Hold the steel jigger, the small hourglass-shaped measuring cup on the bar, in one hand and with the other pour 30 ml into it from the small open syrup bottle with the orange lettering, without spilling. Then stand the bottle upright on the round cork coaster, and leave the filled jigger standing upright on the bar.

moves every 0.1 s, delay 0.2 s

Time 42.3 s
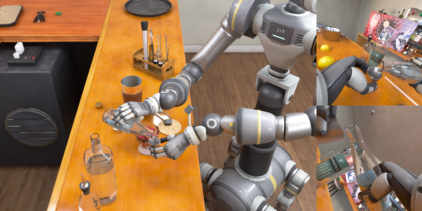C539 R470679450421550463473419449042t515509604i517566605m504563607r489566602l477564592e539691550 L499685432427553543548495588025t513480604i520442605m505443605r492465548l482466544e620651423

hold
hold
R501498500501500501500
R501497500501500502500
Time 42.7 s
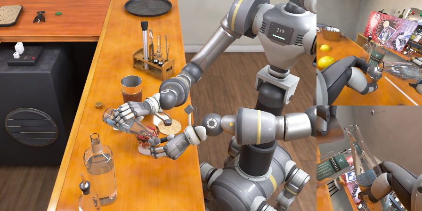C539 R470679450421550463473419449042t515509604i517566605m504563607r489566602l477564592e539691550 L499685432427553543548495588025t513480604i520442605m505443605r492465548l482466544e620651423

hold
R500498501
hold
hold
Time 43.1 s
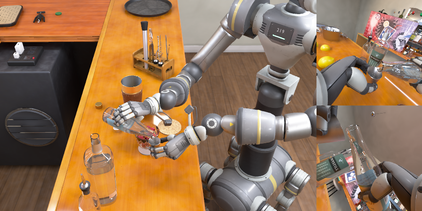C539 R470678450420548464474419448042t515509604i517566605m504563607r489566602l477564592e539691550 L499685432427553543548495588025t513480604i520442605m505443605r492465548l482466544e620651423

hold
hold
R501499500
hold
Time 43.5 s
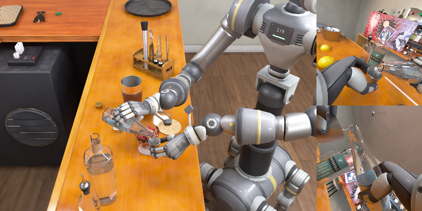C539 R470678450420548464474419448042t515509604i517566605m504563607r489566602l477564592e539691550 L499685432427553543548495588025t513480604i520442605m505443605r492465548l482466544e620651423

hold
hold
hold
hold
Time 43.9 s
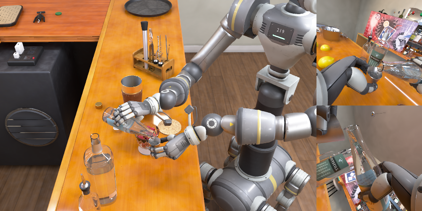C539 R470678450420548464474419448042t515509604i517566605m504563607r489566602l477564592e539691550 L499685432427553543548495588025t513480604i520442605m505443605r492465548l482466544e620651423

hold
hold
hold
hold
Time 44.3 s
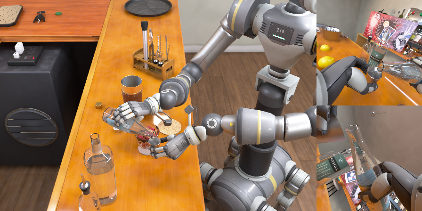C539 R470678450420548464474419448042t515509604i517566605m504563607r489566602l477564592e539691550 L499685432427553543548495588025t513480604i520442605m505443605r492465548l482466544e620651423

hold
hold
hold
hold
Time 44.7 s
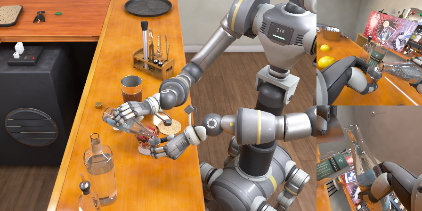C539 R470678450420548464474419448042t515509604i517566605m504563607r489566602l477564592e539691550 L499685432427553543548495588025t513480604i520442605m505443605r492465548l482466544e620651423

hold
hold
hold
hold
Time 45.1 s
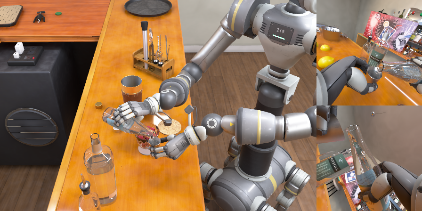C539 R470678450420548464474419448042t515509604i517566605m504563607r489566602l477564592e539691550 L499685432427553543548495588025t513480604i520442605m505443605r492465548l482466544e620651423

hold
hold
hold
hold
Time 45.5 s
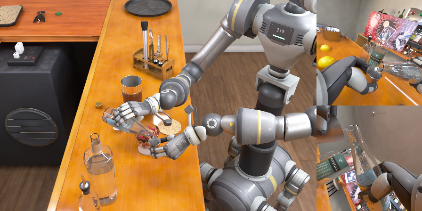C539 R470678450420548464474419448042t515509604i517566605m504563607r489566602l477564592e539691550 L499685432427553543548495588025t513480604i520442605m505443605r492465548l482466544e620651423

hold
hold
hold
hold
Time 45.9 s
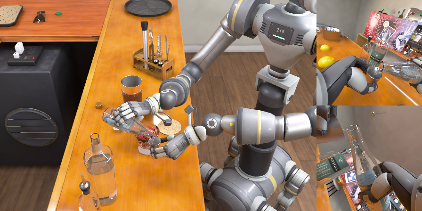C539 R470678450420548464474419448042t515509604i517566605m504563607r489566602l477564592e539691550 L499685432427553543548495588025t513480604i520442605m505443605r492465548l482466544e620651423

hold
hold
hold
hold
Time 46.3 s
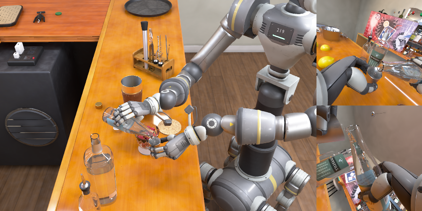C539 R470678450420548464474419448042t515509604i517566605m504563607r489566602l477564592e539691550 L499685432427553543548495588025t513480604i520442605m505443605r492465548l482466544e620651423

hold
hold
hold
hold
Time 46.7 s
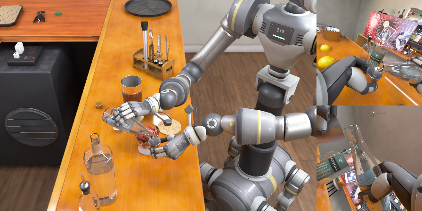C539 R470678450420548464474419448042t515509604i517566605m504563607r489566602l477564592e539691550 L499685432427553543548495588025t513480604i520442605m505443605r492465548l482466544e620651423

hold
hold
hold
hold
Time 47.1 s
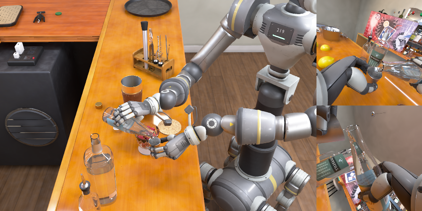C539 R470678450420548464474419448042t515509604i517566605m504563607r489566602l477564592e539691550 L499685432427553543548495588025t513480604i520442605m505443605r492465548l482466544e620651423

hold
hold
hold
hold
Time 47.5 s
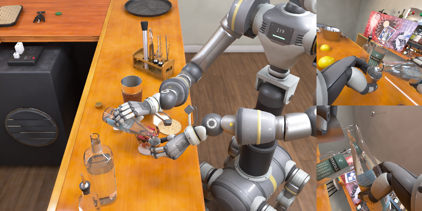C539 R470678450420548464474419448042t515509604i517566605m504563607r489566602l477564592e539691550 L499685432427553543548495588025t513480604i520442605m505443605r492465548l482466544e620651423

hold
hold
hold
R501501500499500498500
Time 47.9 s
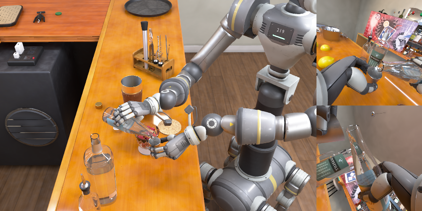C539 R470678450420548464474419448042t515509604i517566605m504563607r489566602l477564592e539691550 L499685432427553543548495588025t513480604i520442605m505443605r492465548l482466544e620651423

R501504500498500496500
R501505501497500495500
R501505501497500495500
R501503500497500496500
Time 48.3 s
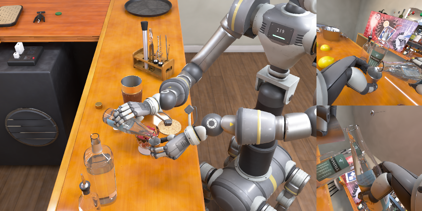C539 R470679450422550463472418449042t515509604i517566605m504563607r489566602l477564592e540692550 L499685432427553543548495588025t513480604i520442605m505443605r492465548l482466544e620651423

R501500500497500496500
R501499500
hold
hold
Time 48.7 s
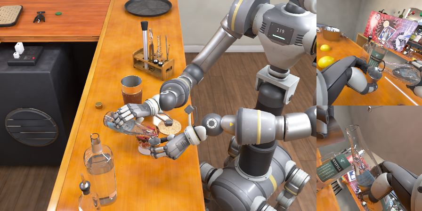C539 R470681450425553460466418453042t515509604i517566605m504563607r489566602l477564592e541693550 L499685432427553543548495588025t513480604i520442605m505443605r492465548l482466544e620651423

hold
hold
hold
hold
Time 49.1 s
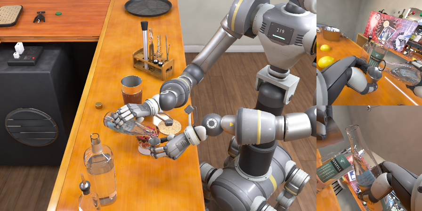C539 R470681450426554460466418454042t515509604i517566605m504563607r489566602l477564592e541693550 L499685432427553543548495588025t513480604i520442605m505443605r492465548l482466544e620651423

hold
hold
hold
hold
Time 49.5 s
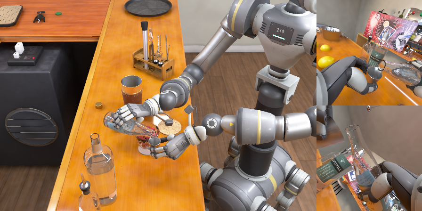C539 R470681450426554460466418453042t515509604i517566605m504563607r489566602l477564592e541693550 L499685432427553543548495588025t513480604i520442605m505443605r492465548l482466544e620651423

hold
hold
hold
hold
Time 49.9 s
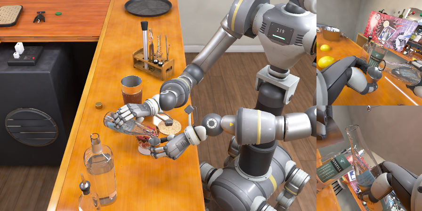C539 R470681450426553460466418453042t515509604i517566605m504563607r489566602l477564592e541693550 L499685432427553543548495588025t513480604i520442605m505443605r492465548l482466544e620651423

hold
R500498500
R501495500499500498500 L501500500
R503491500497500497500 L501501500
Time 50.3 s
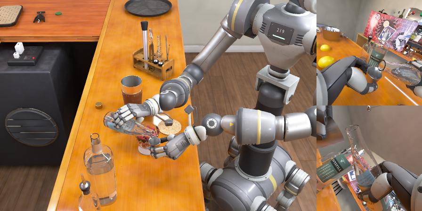C539 R470681450426553460466418453042t515509604i517566605m504563607r489566602l477564592e541693550 L499685432427553543548495588025t513480604i520442605m505443605r492465548l482466544e620651423

R505486500496500495500 L500502501
R507483500495501493500 L500503501
R509480502493501491500 L500504500
R512479504492500489500e497498502 L501504500
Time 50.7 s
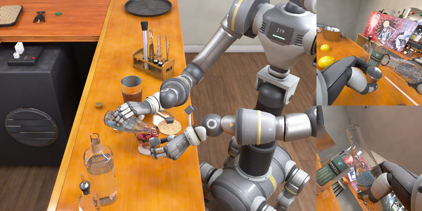C539 R471678449428555458462418457042t515509604i517566605m504563607r489566602l477564592e541692549 L499686432427553543548495588025t513480604i520442605m505443605r492465548l482466544e620651423

R514478508491500488500e498499504 L501505500
R516479512490501487500e501502504 L501506500
R517482515490501486500e504505505 L500507500
R518484516490501486500e507506506 L500507501500500499500
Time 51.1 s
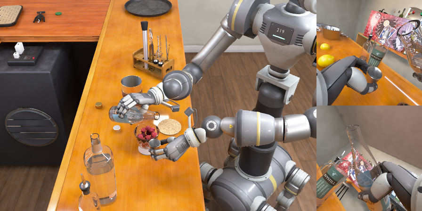C539 R476669451437560451449420467042t515509604i517566605m504563607r489566602l477564592e540692550 L499688432427553543548495588025t513480604i520442605m505443605r492465548l482466544e620652424

R519487519489501487500e509507508 L501507501
R520492521489501487500e512509511 L501508500
R520495523490501487500e514511512 L501509500
R520497524490501487500e516512513 L500508500
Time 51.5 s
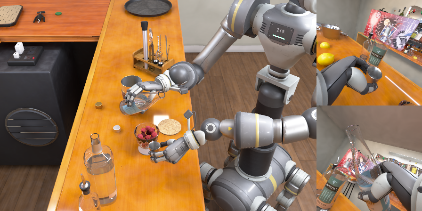C539 R484663458449564442433429480042t515509604i517566605m504563607r489566602l477564592e543694552 L499691432427554543548495588025t513480604i520442605m505443605r492465548l482466544e619654424

R521502525490501487500e518512515 L500508500
R521505525490501486500 L500509500
R520508526490501486500 L500509500
R519512526490500487500 L500509501
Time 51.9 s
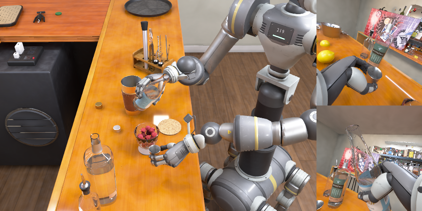C539 R494663468461563432419441492042t515509604i517566605m504563607r489566602l477564592e550699558 L499695432427554543548495588025t513480604i520442605m505443605r492465548l482466544e619656426

R518516525490500487500 L501510501e499503502
R517519524490501487500 L501511500
R516522522490501487500 L500510499
R515526521490501487500 L500511500
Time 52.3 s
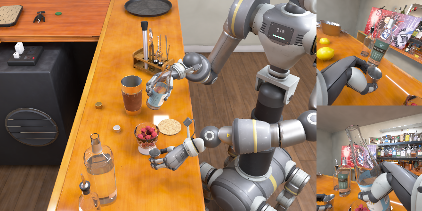C539 R503668479474558423409459500042t515510604i517566605m504563607r489566602l477564592e562705567 L499700432427554543548495588025t513480604i520442605m505443605r492465548l482466544e619659427

R514531520491501488500e537503527 L500512500
R512536518492501490500e536500527 L501513501
R510538514496500494500 L501512501
R508538510499500498500 L500511500
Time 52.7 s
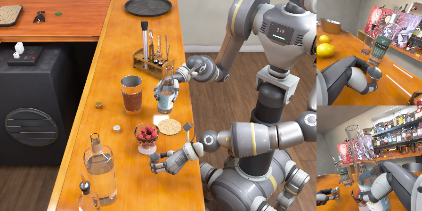C539 R509680488483550415403478507042t515510604i517566605m504563607r489566602l477564592e579707578 L499705432427554543548495588025t513480604i520442605m505443605r492465548l482466544e618661429

R505533507 L500510499
R503528504e510496512 L500508499
R502521502e501496511 L500505500
R501515501e499497508 L500504501t501486497r499499499l500499499
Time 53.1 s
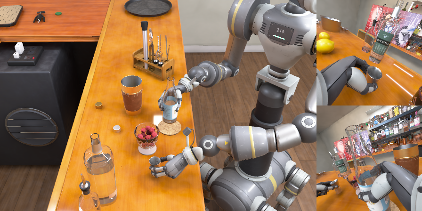C539 R513696493485547413402483508042t515510604i517566605m504563607r489566602l477564592e591706586 L499710432427554543548495588025t513480604i520442605m505443605r492465548l482466544e618665431

R500508500 L501503501
R500504500 L501502500
R500502500
R500501501 L500501500
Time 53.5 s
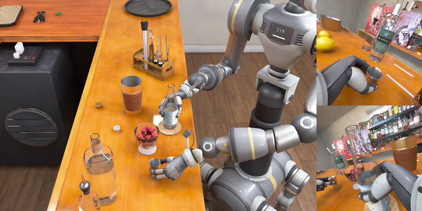C539 R513703493485547413402483508042t515510604i517566605m504563607r489566602l477564592e592705589 L499712432427554543548495588025t513480604i520442605m505442605r491465547l482466543e618666432

hold
L500501500
hold
hold
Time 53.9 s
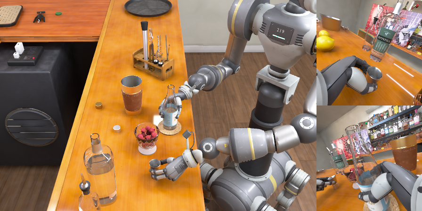C539 R513704493485547413402483508042t515510604i517566605m504563607r489566602l477564592e592705589 L499712432427554543548495588025t512480604i520442605m505442605r491465547l482465543e618666432

hold
hold
hold
hold
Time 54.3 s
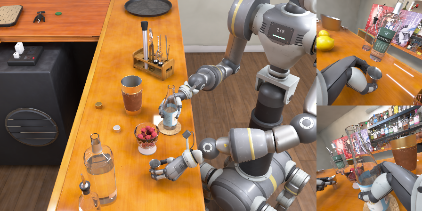C539 R513704493485547413402483508042t515510604i517566605m504563607r489566602l477564592e592705589 L499713432427554543548495588025t512480604i520442605m505442605r491465547l482465543e617666432

hold
hold
R501500500t501533492i500492499m500485496r500496499l500498500 Lt501487497i499506499m500505498r500499500
Rt500508499i500498500m500496499r500499500l500499500 Lt500498500i500497501m500496500r500500501l500500501
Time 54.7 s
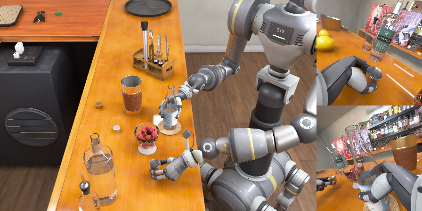C539 R513704493485547413402483508042t515510604i517566605m504563607r489566602l477564592e592705589 L499713432427554543548495588025t512480604i520442605m505442605r491465547l482465543e618666432

R500500500t500499500i500501500m500501500r500501500l500501500 Lt500515501i500483501m500482501r500501505l500501502
Lt500524500i501478500m500478501l500501504
Rt501501500i500501500m500501500r500501500l500502500 Lt500524500i500479499m500479500r500501507
Rt501501500i500501500m500501500r500502500 Lt500514499
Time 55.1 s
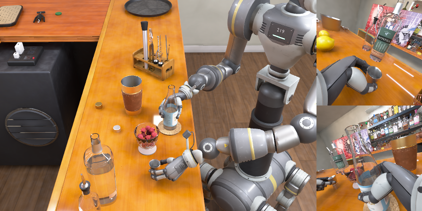C539 R513704493485547413402483508045t514507604i517567605m504564608r489567602l476564592e592705589 L499713432427554543548495588031t512482605i520437606m505437605r491465548l482466544e618666432

Rt501498500i500504500m500504499r500504500l500504500 Li499496499m500495499r500501503l500500501
Rt500496500i500508500m500508498r500507500l500507500 Lr500500501l500500501
Rt499493500i501512500m500511498r500509500l501508500 Ll500500501
Rt498493500i501515500m499512499r500511500l501509499 Ll500500501
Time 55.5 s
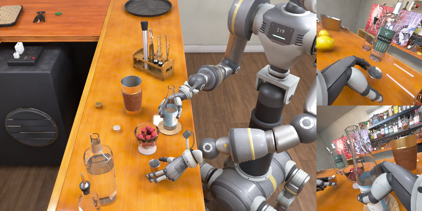C539 R513704493485547413402483508049t515506604i517569605m504566607r489569602l477567592e592705589 L499713432427554543548495588075t512504605i520417605m506417605r491466555l482466547e618666432

Rt498492500i502516498m499511499r500511500l501508498 Ll501500501
Rt499492500i501515496m499510500r500511500l500509496
Rt499492499i501511495m500510499l500508496 Ll501500501
Ri500503499m500508500r500505500l499507497
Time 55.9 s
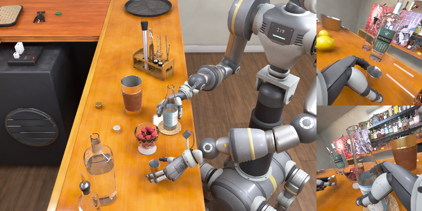C539 R513704493485547413402483508072t513498604i518587605m504579606r489581603l477578591e592705589 L499713432427554543548495588075t512505604i520417605m506417605r491466555l481467548e618666432

Rt500497499i499496502
Ri499494503m500502500l499505497 Ll500501501
Ri499495502
Ri500496501
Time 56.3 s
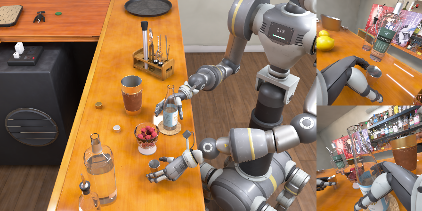C539 R513704493485547413402483508080t512490603i518595602m503590605r489590603l477586587e592705589 L499713432427554543548495588075t512505604i520417605m506417605r491466555l482467549e618666432

Ri500497501l500500501
Rl500500501
hold
hold
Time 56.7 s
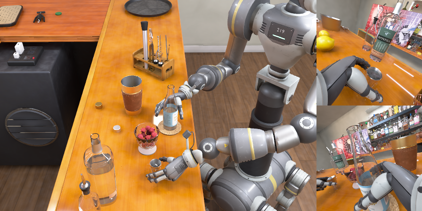C539 R513704493485547413402483508080t513489603i518589604m503590605r489590603l477588585e592705589 L499713432427554543548495588075t512505604i520417605m506417605r491466555l482467550e618666432

hold
hold
hold
hold
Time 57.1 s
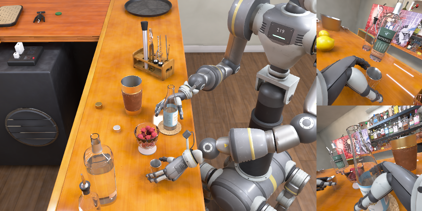C539 R513704493485547413402483508080t513489603i517588604m503590605r489590603l477587586e592705589 L499713432427554543548495588075t512505604i520417605m506417605r491466555l482467550e618666432

Ri501500500
hold
hold
Ri500500499
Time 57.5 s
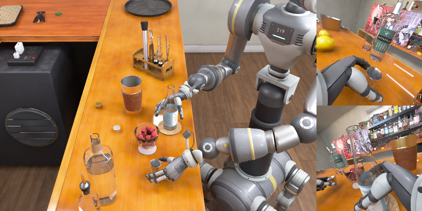C539 R513704493485547413402483508080t513489603i518588604m503590605r489590603l477587586e592705589 L499713432427554543548495588075t512505604i520417605m506417605r491466555l482467550e618666432

Ri500499500
Ri499499500
Ri499501500
hold
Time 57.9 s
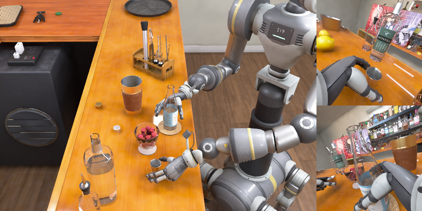C539 R513704493485547413402483508080t513489603i518588604m503590605r489590603l477587586e592705589 L499713432427554543548495588075t512505604i520417605m506417605r491466555l482467550e618666432

Ri500501500
hold
hold
hold
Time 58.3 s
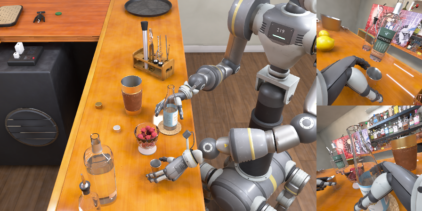C539 R513704493485547413402483508080t513489603i517589604m503590605r489590603l477587586e592705589 L499713432427554543548495588075t512505604i520417605m506417605r491466555l482467550e618666432

hold
hold
hold
hold
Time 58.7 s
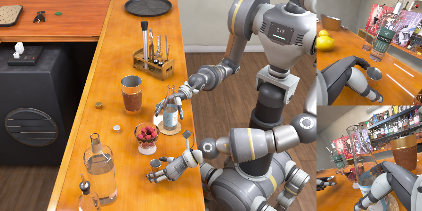C539 R513704493485547413402483508080t513489603i518589604m503590605r489590603l477587586e592705589 L499713432427554543548495588075t512505604i520417605m506417605r491466555l482467550e618666432

hold
hold
hold
hold
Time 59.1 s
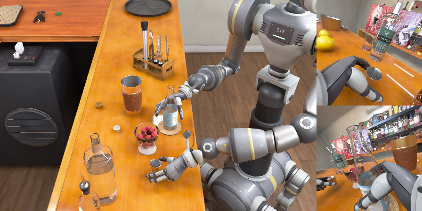C539 R513704493485547413402483508080t513489603i518589604m503590605r489590603l477587586e592705589 L499713432427554543548495588075t512505604i520417605m506417605r491466555l482467550e618666432

Ri500499500
Ri500498500
Ri500497500
Ri500500501
